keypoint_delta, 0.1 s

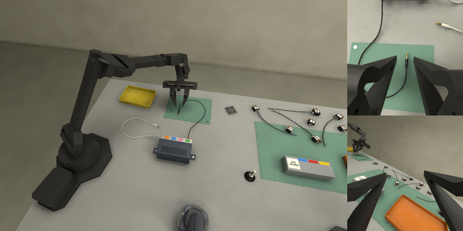R 680 456 147, -30 3 95, 90 -33 29, 66. L 27 607 539, -1 87 -49, -98 9 18, 30. Camera 659, 0 79 62, 100 0 0

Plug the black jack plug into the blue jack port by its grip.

L506508499497500501497501500
